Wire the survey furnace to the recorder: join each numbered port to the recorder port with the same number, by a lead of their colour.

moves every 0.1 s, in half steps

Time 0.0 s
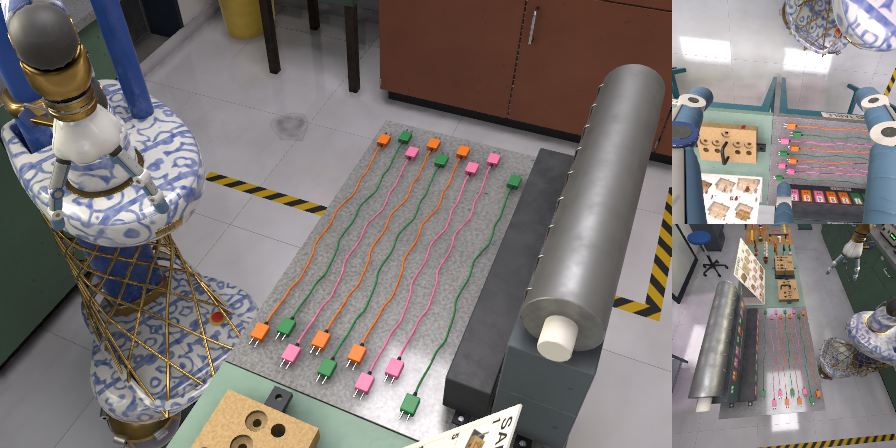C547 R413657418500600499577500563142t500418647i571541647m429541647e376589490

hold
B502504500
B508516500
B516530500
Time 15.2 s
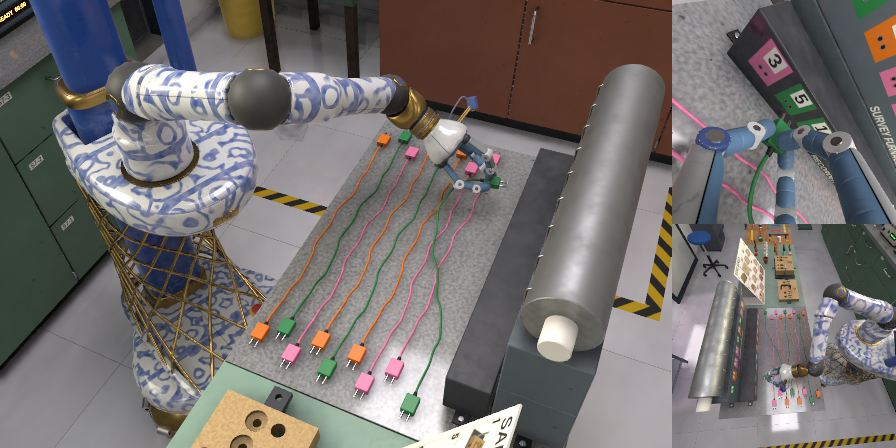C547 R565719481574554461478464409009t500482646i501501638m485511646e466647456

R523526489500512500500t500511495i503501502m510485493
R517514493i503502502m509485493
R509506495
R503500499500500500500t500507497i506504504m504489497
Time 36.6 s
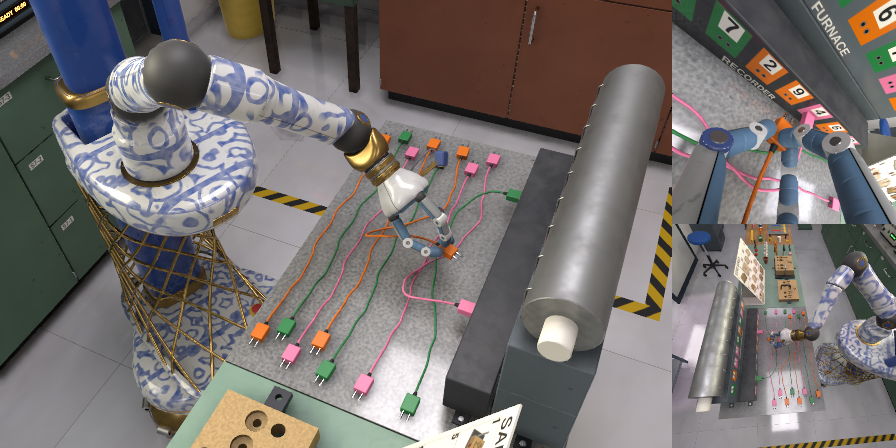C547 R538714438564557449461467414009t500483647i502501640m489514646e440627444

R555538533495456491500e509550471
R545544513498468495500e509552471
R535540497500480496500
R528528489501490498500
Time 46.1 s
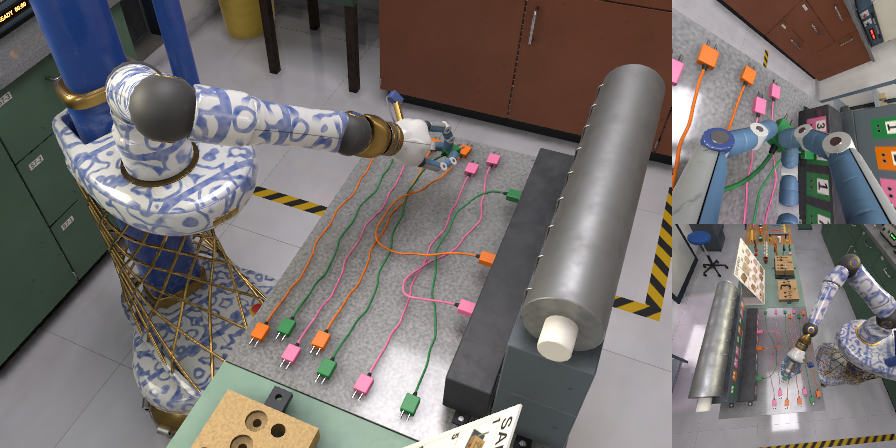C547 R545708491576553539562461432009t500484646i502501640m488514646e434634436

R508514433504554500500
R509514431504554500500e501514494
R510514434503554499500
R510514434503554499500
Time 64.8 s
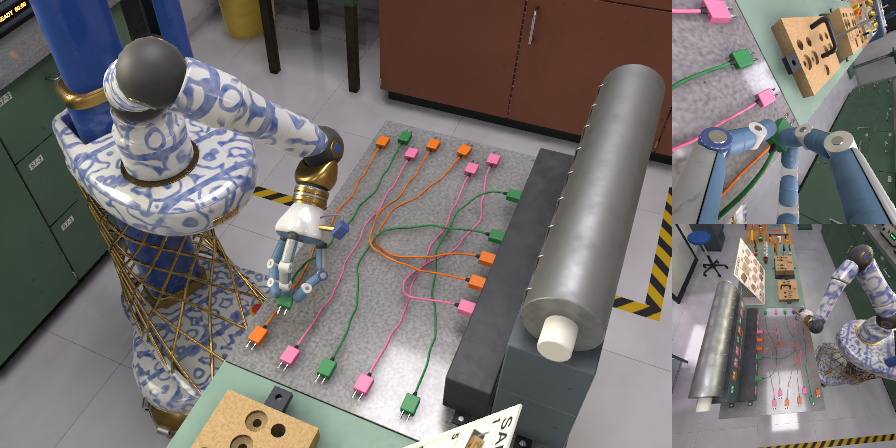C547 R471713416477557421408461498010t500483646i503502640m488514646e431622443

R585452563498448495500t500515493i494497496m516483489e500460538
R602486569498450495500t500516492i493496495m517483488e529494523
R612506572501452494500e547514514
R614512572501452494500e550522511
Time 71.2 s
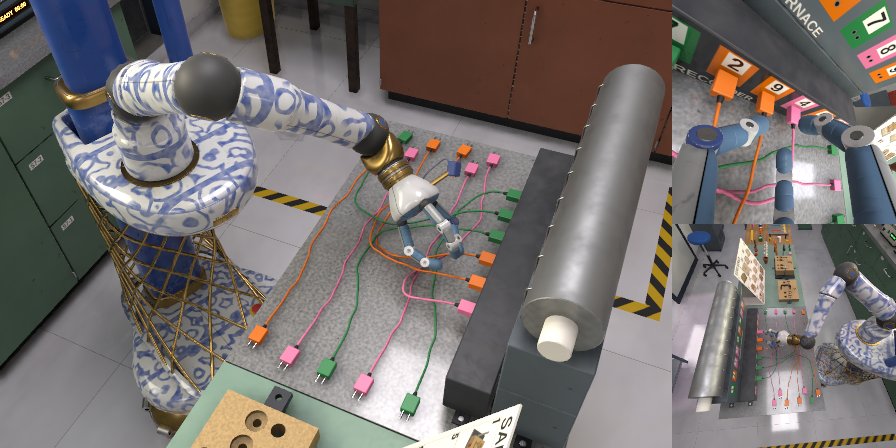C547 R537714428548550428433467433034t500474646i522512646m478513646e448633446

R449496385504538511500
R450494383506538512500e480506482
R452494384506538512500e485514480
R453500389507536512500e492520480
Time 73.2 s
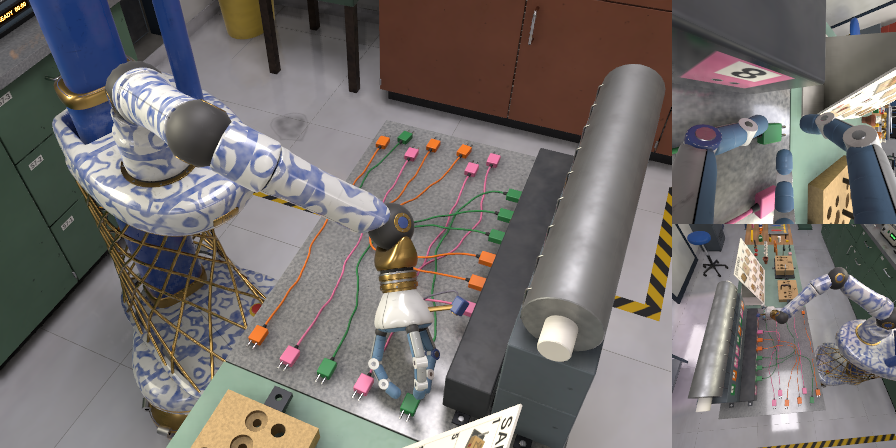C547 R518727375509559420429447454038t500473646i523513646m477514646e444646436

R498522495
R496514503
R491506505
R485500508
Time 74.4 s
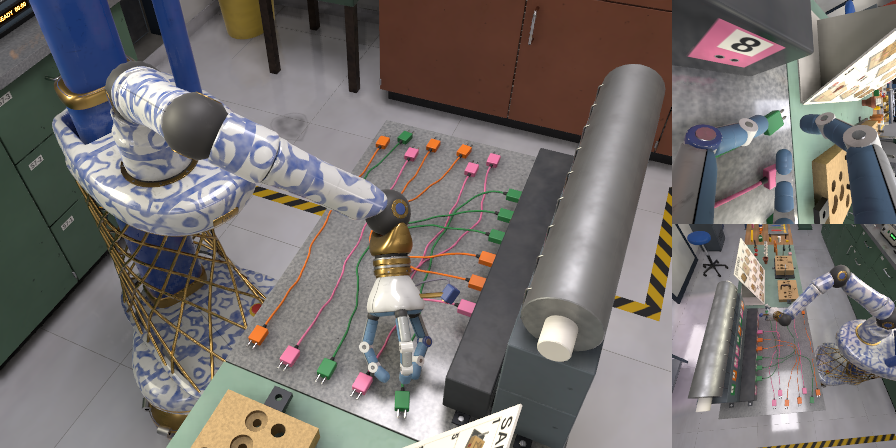C547 R514724382502558419420452464037t500474646i523513646m477513646e444643437

R521486535501534485500t500501500i499500500m501499500
R517488530500528487500t500503499i495497498m504498498
R514492522500520491500t500499501i501500501m499501501
R506494512500512496500
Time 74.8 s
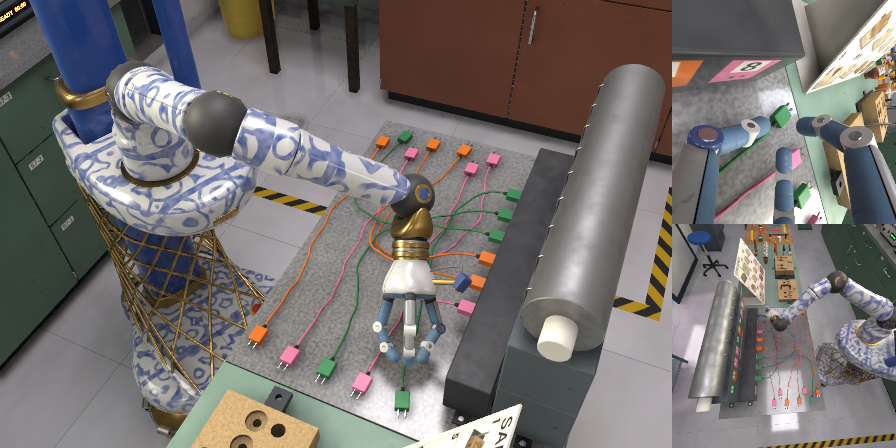C547 R517722387492559420411459479032t500475646i520512646m479512646e450646440

R503498504
R500500500i501501500
hold
R499500497
R496508485498500499500
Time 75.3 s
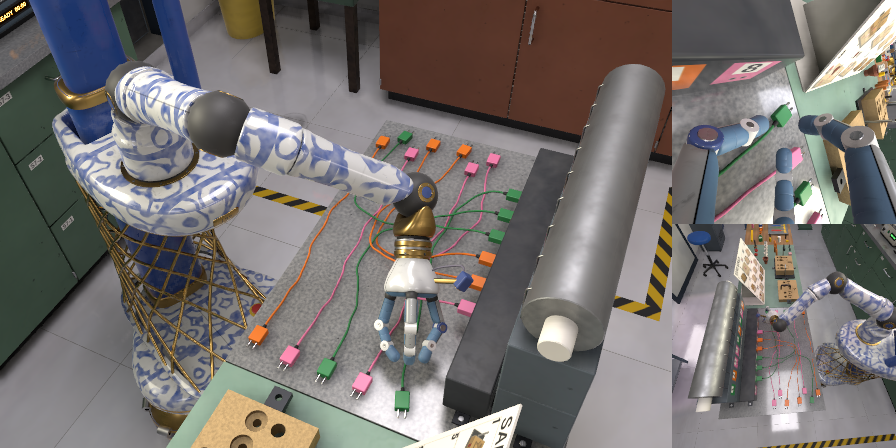C547 R518722387491559420411459480035t500474647i522513647m478513647e451646441

R491516472496502498500
R488520461496502500500
R487522458
R489524464497500501500
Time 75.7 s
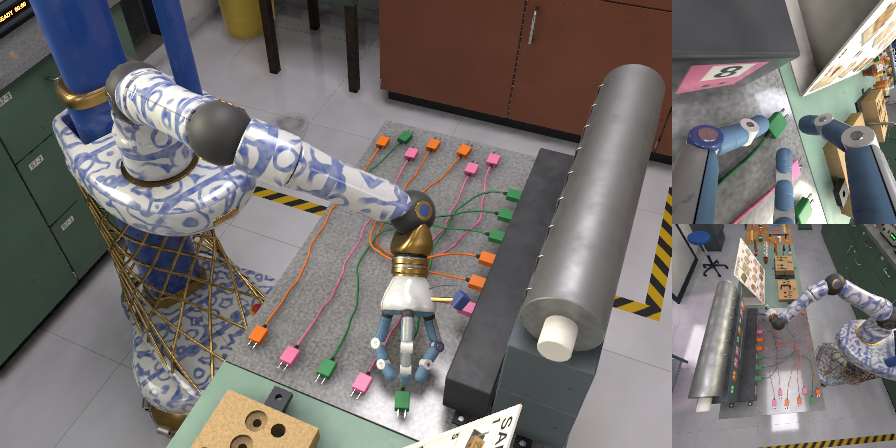C547 R515726380490557418411459482035t500474647i522513647m478513647e451650439

R493526472
R497522483498500499500
R496520489
R498510495
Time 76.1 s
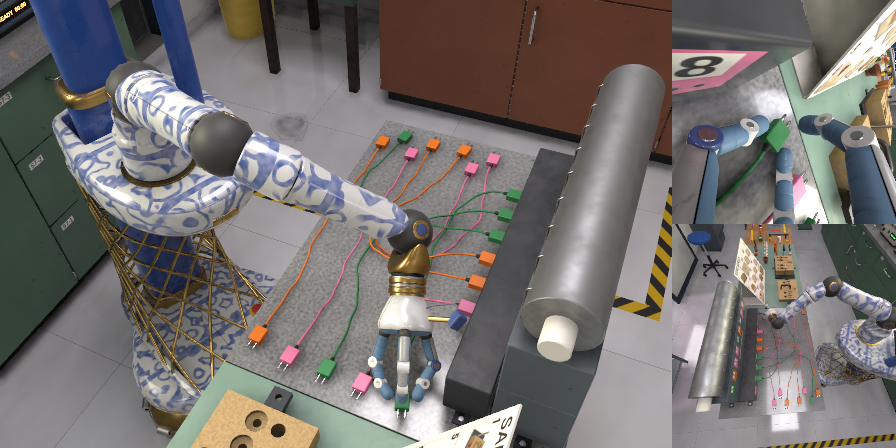C547 R514730375490556418411459482034t500475647i522513647m478513647e451654438

hold
hold
Rt500502500i498498500m502498500
Rt500508500i493496500m507495500
Rt500504500i496498499m503497499
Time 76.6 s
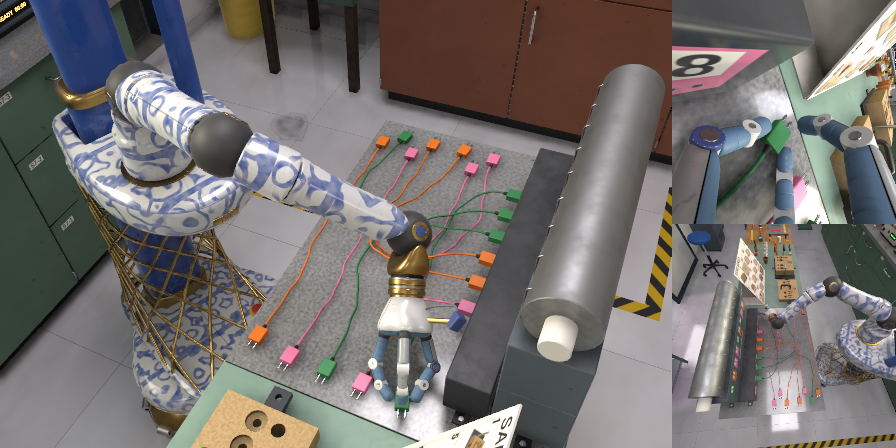C547 R514731375490556418411459482029t500478646i520511647m481512647e451654438

R500502500t500507498i490495496m509494496
Rt500510494i486492492m515491491
Rt500506497i493496497m509494496
Rt500506497i497498499m507492496
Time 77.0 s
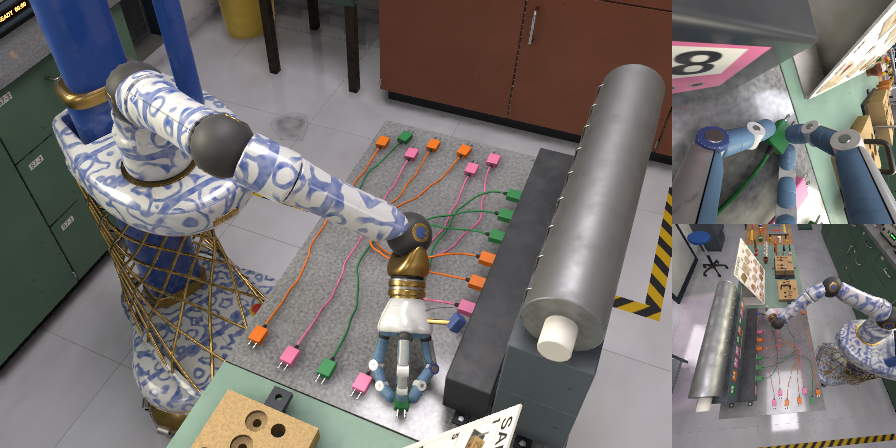C547 R514731375490556418411459482015t500481645i507505641m486513645e451654438

Rt500506498m504490497
hold
hold
R497476505500498500500
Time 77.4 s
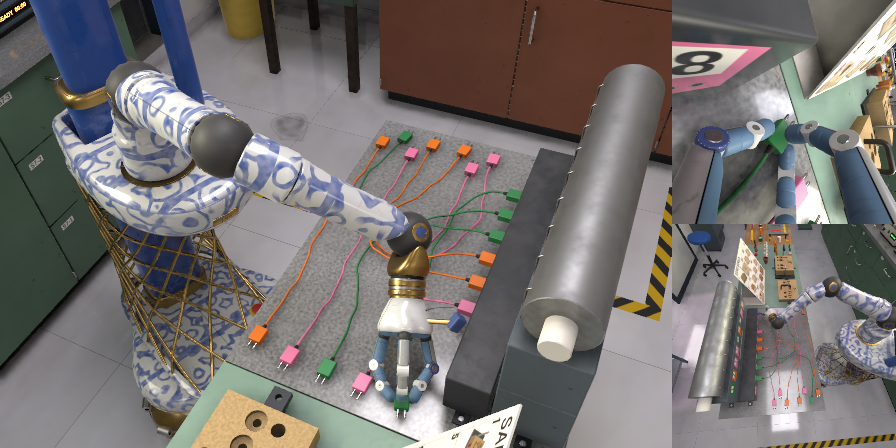C547 R514731375490556418411459482016t500481646i508505642m485512646e451654438

R492454516500496500500e477458498
R468436538501484498500e443422488
R446432563503470495500t500508497i499499500m506490496e409390490
R450432591505460494500t500510496i497498499m508488495e404382505
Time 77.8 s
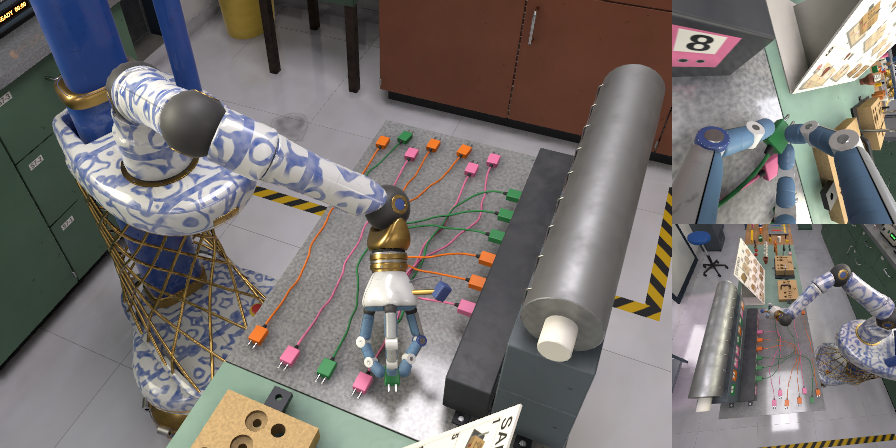C547 R509719383502556418413461471016t500481646i508505642m485511646e440639436

R472438613509454495500t500512495i495497497m510487494e416394522
R501446623512452497500t500513494i494496496m512485492e436412531
R521450623514454498500t500514493i494496495m514484490e452432535
R547452614511454496500t500516492i494497496m516483488e472452531
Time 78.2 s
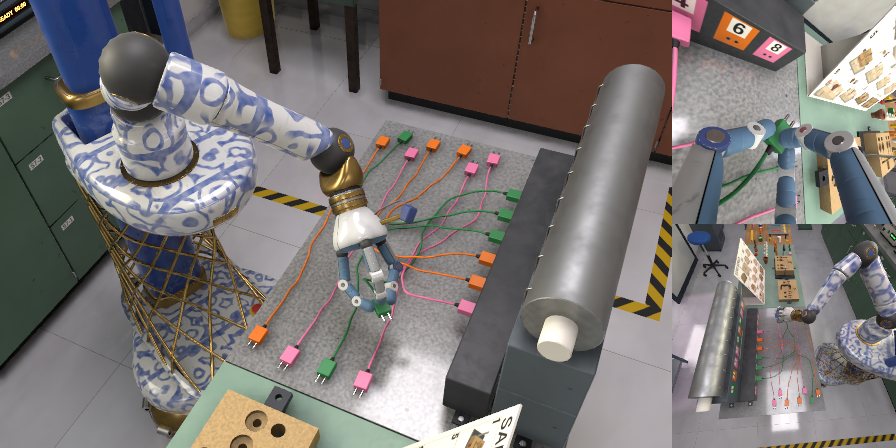C547 R508708408530561427426466441010t500482646i502501638m486512646e426620442

R571454603507454495500i496498498m515482489e489470523
R593458584504456491500i497499499e507488512
R608458570501458489500e522504506
R619462557497460488500e534518499
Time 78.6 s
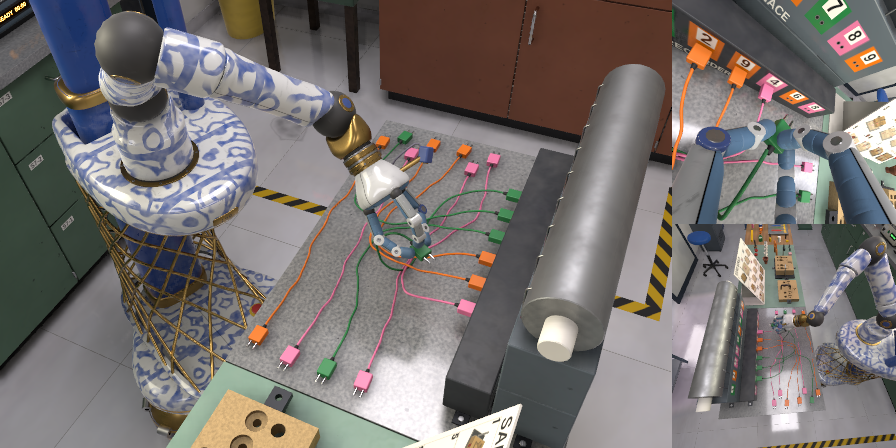C547 R527699426554561442446471421009t500482646i501501638m485512646e427617446

R623464548495462487500m515481488e542528496
R623468539495464487500e546534493
R617476529495466487500e546540493
R596492508498474490500m514480488e541544489
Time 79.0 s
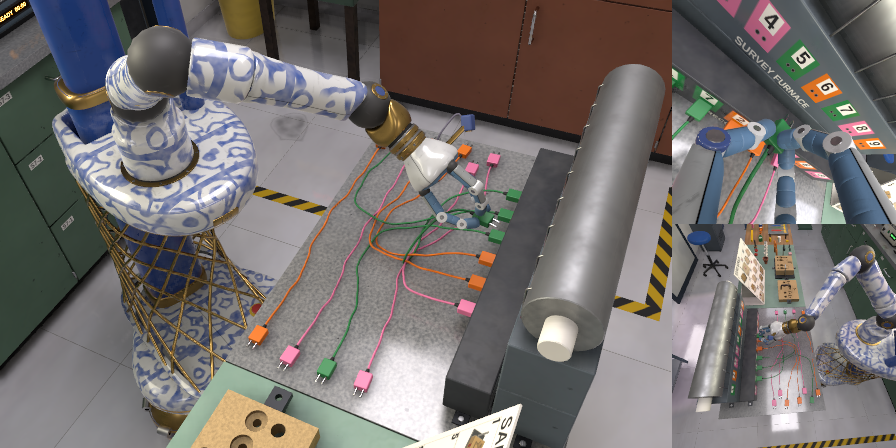C547 R553692435572554456465472410009t500482646i501500638m485511646e437623445

R574506489499482493500
R552510480500488496500
R535510483499492497500
R518506491t500514494i501501501m511481491
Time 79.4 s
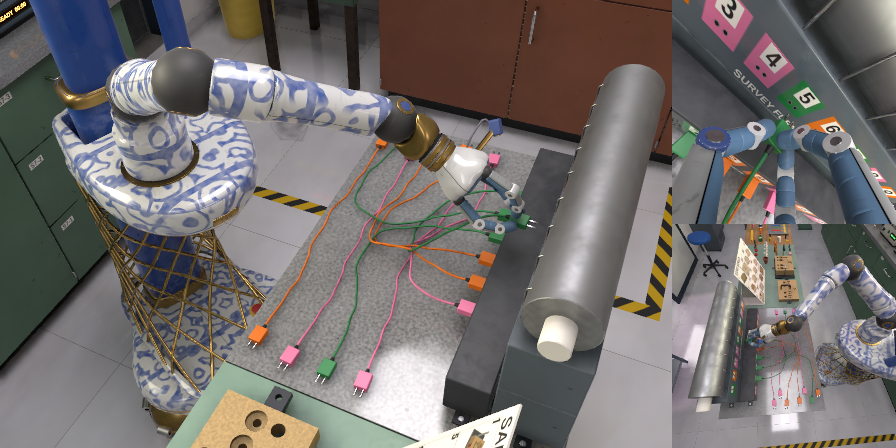C547 R565694433577552462473472408009t500482646i501500638m485511646e443630444

R507502495t500512494i504503502m508483493
hold
R500498500501500498500t500510496i505503503m506487495
Rt500507497i505503503m505490496
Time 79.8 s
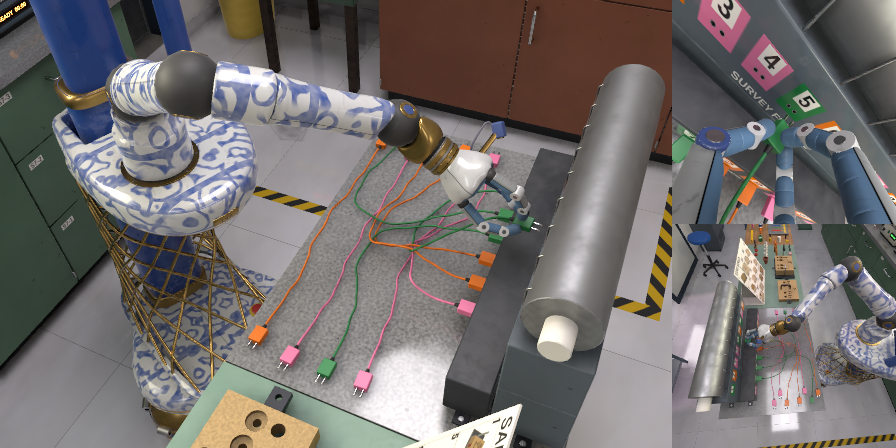C547 R566694432577551463474473408013t500481646i505503640m483510647e443631443

hold
R500500500499500502500
R501500498496498505500m507490495
R503500499494494508500
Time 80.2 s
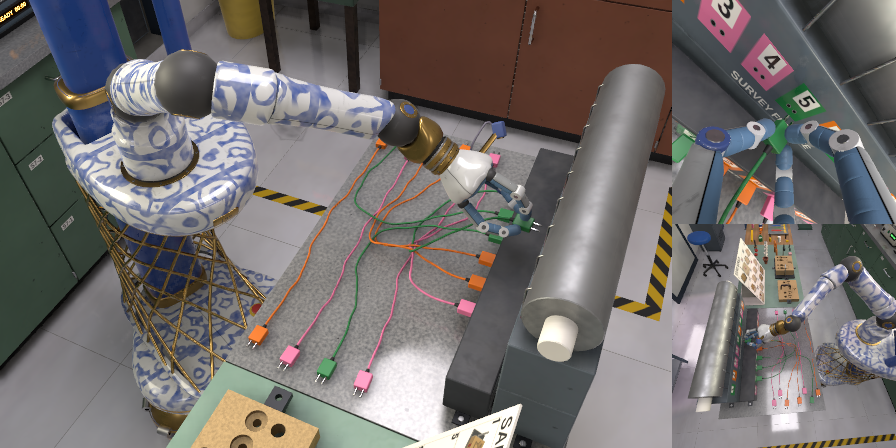C547 R566694432577552463475471408017t500481646i508505642m482510647e443630444

R506498501489490513500
R509498500486488515500
R507498499487490514500
R505498498490494511500
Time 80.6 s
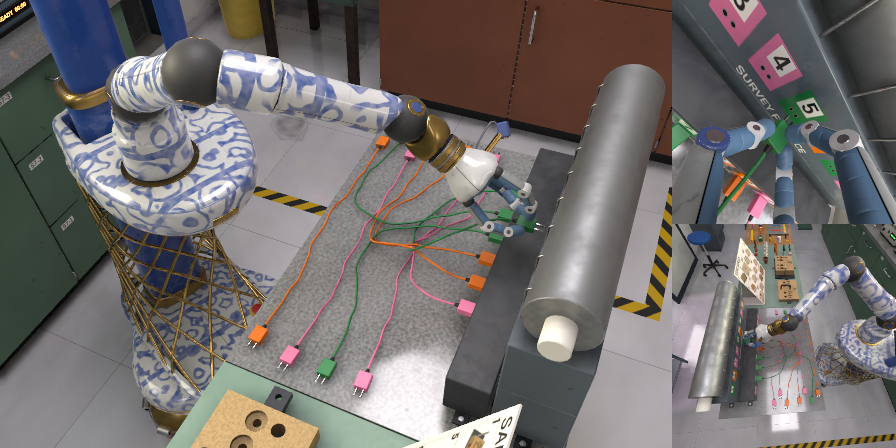C547 R567694432575556464485461409017t500481646i508505642m482510647e445628447

R508498497
R513498495
R514500494
R512500493
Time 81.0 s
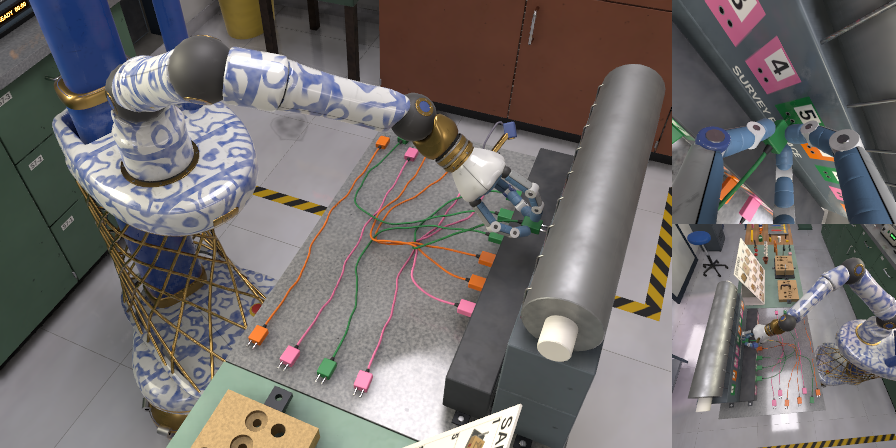C547 R569694431573557463487459410017t500481646i508505642m482510647e448629449

R512500494
R512500493
R512502493t500509496i498498499m509489494
R513502491500500500500t500511495i496497497m512489493
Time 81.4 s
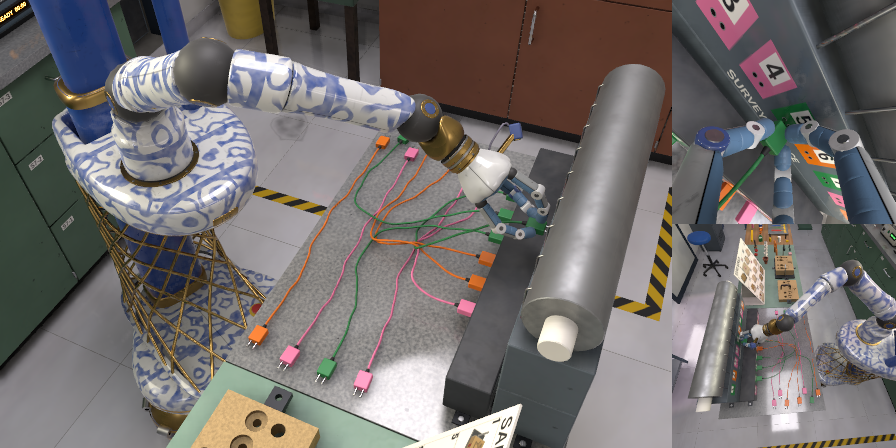C547 R571694430573557463487459410017t500481646i508505642m482509646e449630449

R512500493t500513494i494496496m515488492
R514500494t500514493i494496496m517488491
R515502492t500516492i494497496m519486489
R515502492i495498497m520486488
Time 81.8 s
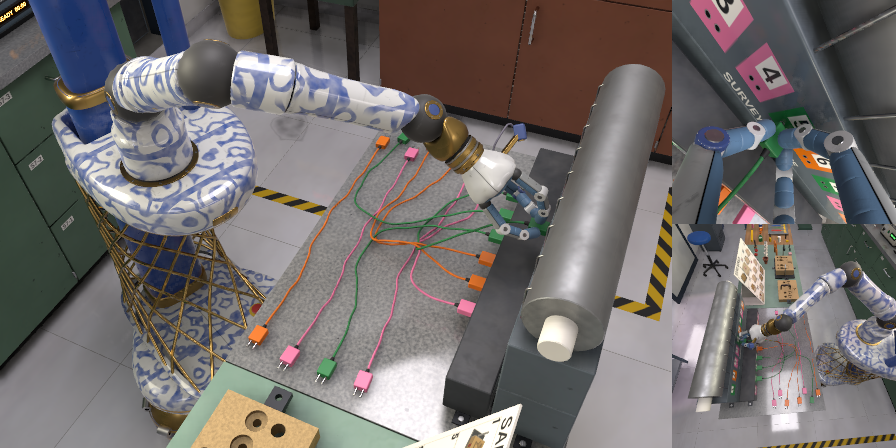C547 R573694429573558463487459410010t500482645i501500638m484511646e451631449

R512502494m517483489
R512500493i499499500
hold
Rm520487488
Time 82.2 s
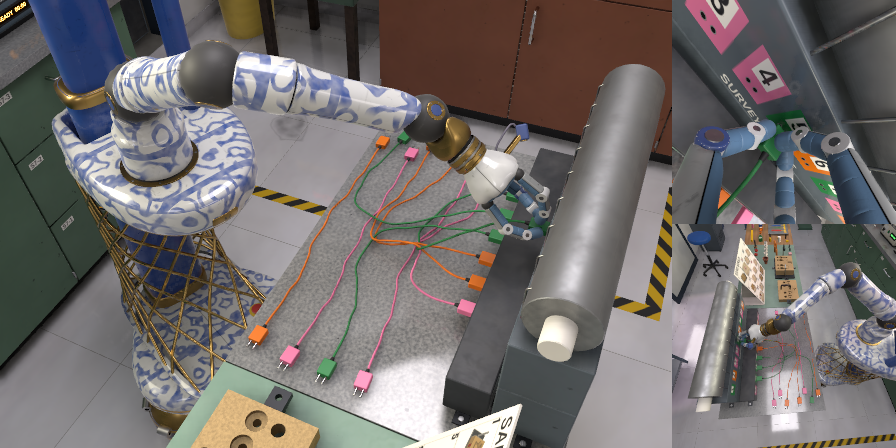C547 R573694429573558463487459410010t500482645i499499637m484511645e451631450

hold
hold
R504502495t500507497m510493495
R501502498t500499500m500499500
R501502498i501500500m499499500
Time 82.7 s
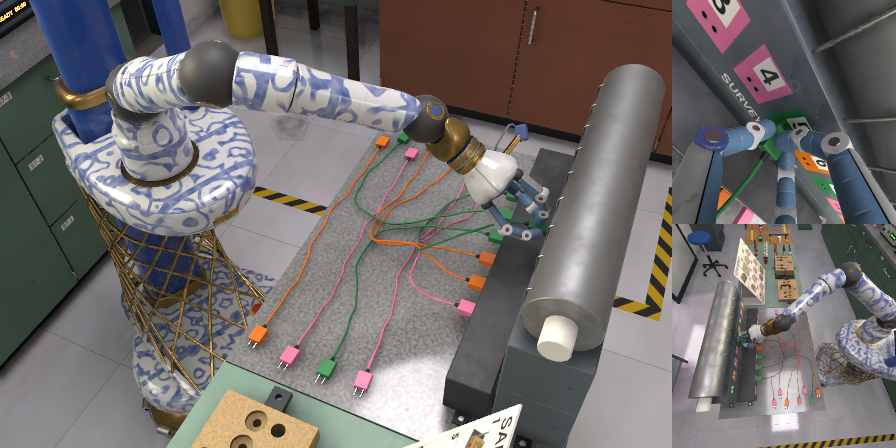C547 R573694429573557463487459410011t500481645i499499637m484512646e451631450

R501502498t500498500i502501500m498500500
Rt500498500i503502500m498500500
Rt500498500m498500500
R497500501t500498500m498500500
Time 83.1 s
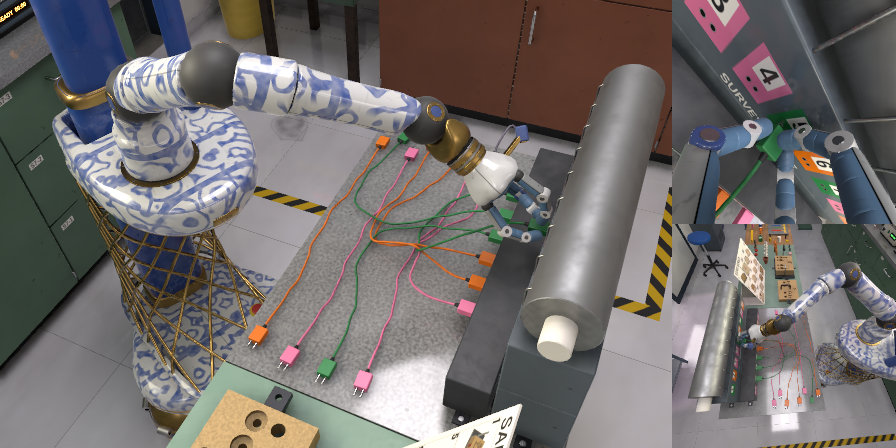C547 R573694429573557463487459410015t500478645i502501637m481512646e451631449

R495500502t500499500
R489500504i507504504
R483502507500498500500t500499501i513508507
R480502510i513507507
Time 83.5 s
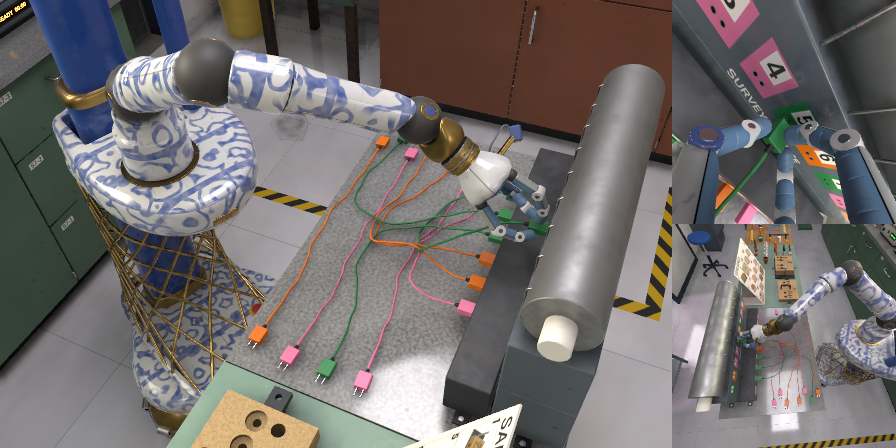C547 R571695430574557464487459410023t500477646i510506642m481513646e449630449

R478504509i507504507m500498501
R478504509t500506501m505496501
R480502508t500509501i499500502m507495501
Rt500504500i497499500m504497500
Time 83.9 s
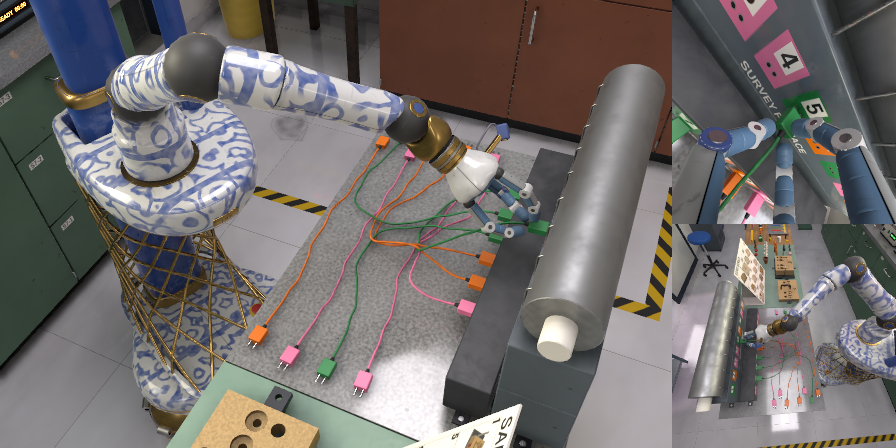C547 R567695432574557464487459410018t500483647i514508647m485509647e446627449

Ri498499499
Rt500505497i492495496m507496496
Rt500502500i499500500m502499500
R500500500t500504498i495497497m506497497
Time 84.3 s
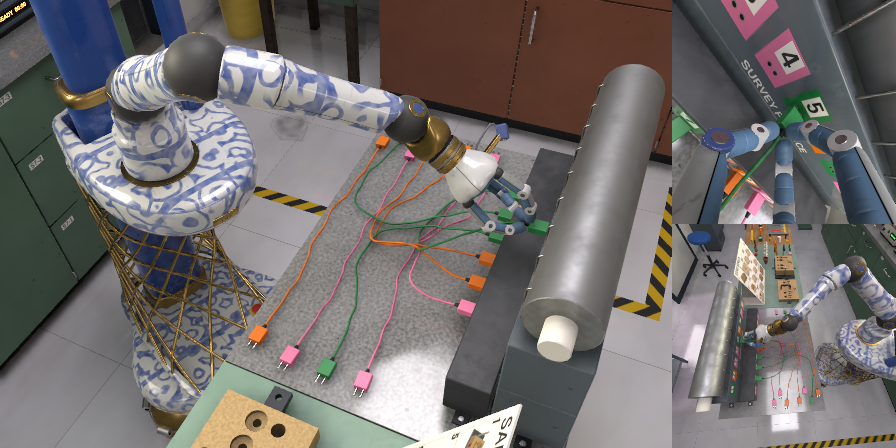C547 R567695432574557464487459410010t500486645i510506645m489506646e446627449

R503500499t500510495i487492492m514492492
R506500496t500500501i503501501m498501501e504508495
R511498496t500500501i499500501m501499500e506510496
R512498494i499500501m502500500
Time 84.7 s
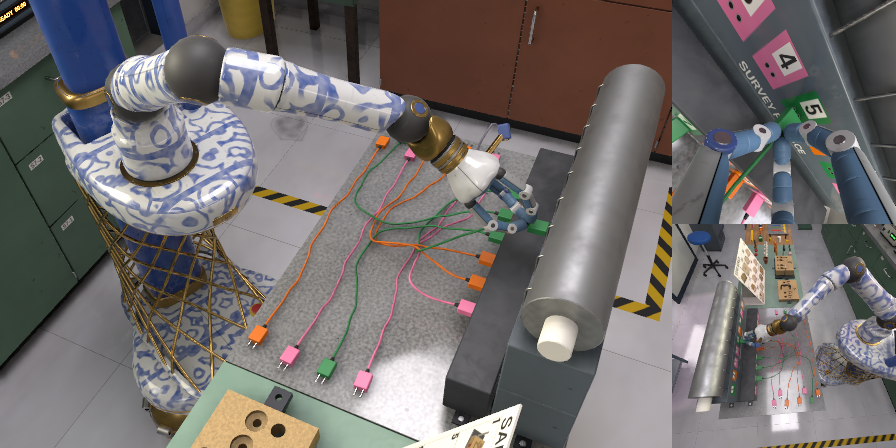C547 R567695432574557464487459410004t500488645i508504644m491502643e446628448

R514500494t500502499i497499499
R518502491i498499499
R519502487
R520502485
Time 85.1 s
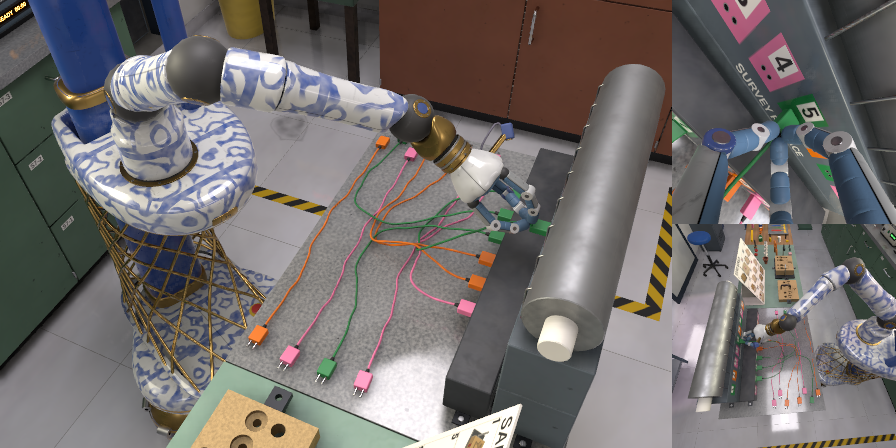C547 R569695431573558464488459409004t500486646i505503643m490500643e447629448

R520502485
R522502486
R522504486
R524508487
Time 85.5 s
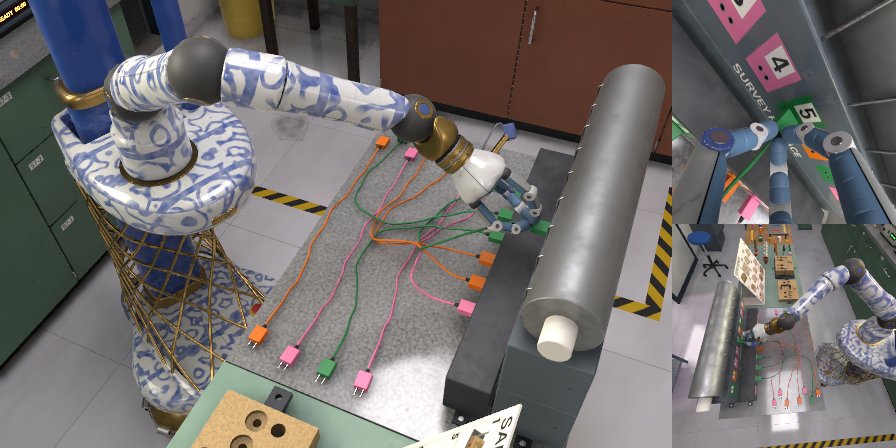C547 R569694430573558465488460409006t500484646i505503643m489499642e448629449

R526508488
R524508492
R521508493
R511508496t500504499i502501501m503505502
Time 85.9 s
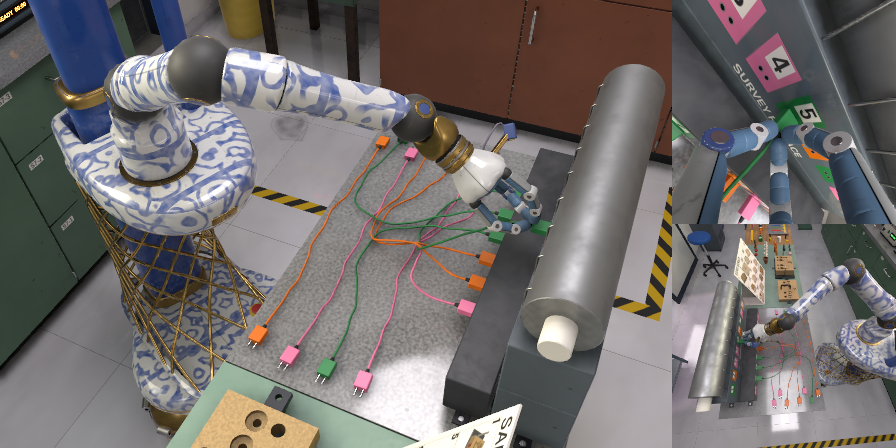C547 R569694431573558464488459409005t500485646i505503643m489500642e448629449

R502508501t500499500i507504502m497505503
R491506505t500495501i512507503m492508504
R482500509t500495501i509505502m493508504
R477494511t500492501i509505502m490509503
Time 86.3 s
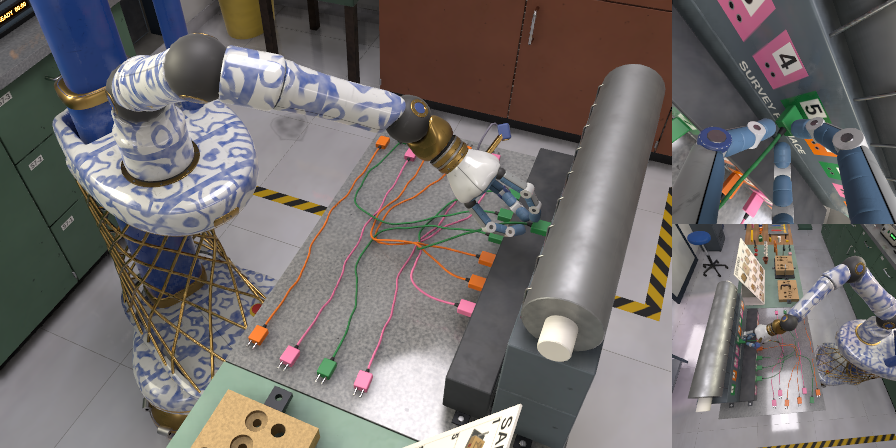C547 R566695432574557464488459410020t500481646i515509646m484508646e446627448

R477492511t500497500i504502501m497504501
R482494509t500494500i506503500m495504500
R488494507m497502500
R492496503t500497500i503502500
